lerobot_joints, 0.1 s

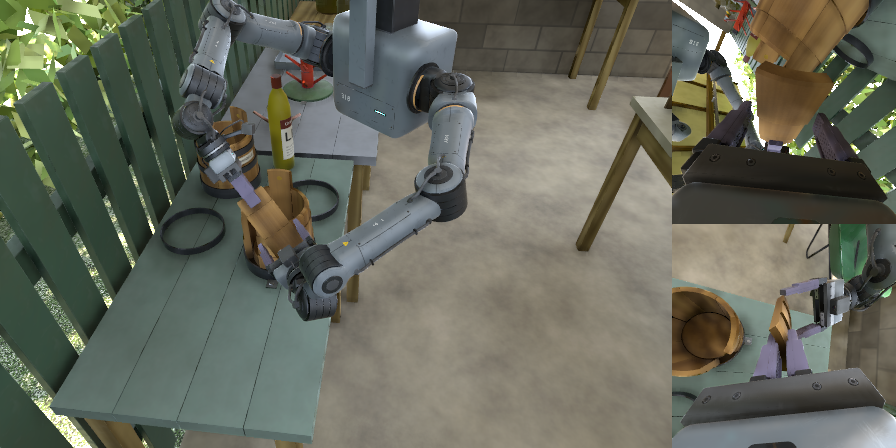R joints 117 6 -120 69 -30 56 -150, 555 99 325, -20 57 -80, 48 77 43, 13. L joints 83 38 -100 57 -61 91 40, 541 174 247, -34 -94 -4, 85 -29 -43, 86. Torso joints 487. Base. Camera 988 820 970, -52 -54 -66, -72 70 -1
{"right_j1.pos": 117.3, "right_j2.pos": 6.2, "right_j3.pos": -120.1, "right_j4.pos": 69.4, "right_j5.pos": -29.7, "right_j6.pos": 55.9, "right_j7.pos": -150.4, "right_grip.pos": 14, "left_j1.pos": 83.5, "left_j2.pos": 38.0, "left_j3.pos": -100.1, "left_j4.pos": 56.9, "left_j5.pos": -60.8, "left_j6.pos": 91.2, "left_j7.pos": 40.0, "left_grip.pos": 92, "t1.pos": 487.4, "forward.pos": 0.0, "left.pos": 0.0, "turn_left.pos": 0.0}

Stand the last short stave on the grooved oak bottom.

{"right_j1.pos": 117.5, "right_j2.pos": 6.1, "right_j3.pos": -119.9, "right_j4.pos": 69.0, "right_j5.pos": -30.3, "right_j6.pos": 56.3, "right_j7.pos": -149.4, "right_grip.pos": 0, "left_j1.pos": 87.7, "left_j2.pos": 36.8, "left_j3.pos": -107.7, "left_j4.pos": 53.0, "left_j5.pos": -55.7, "left_j6.pos": 96.9, "left_j7.pos": 42.7, "left_grip.pos": 92, "t1.pos": 487.5, "forward.pos": 0.0, "left.pos": -0.1, "turn_left.pos": 0.0}
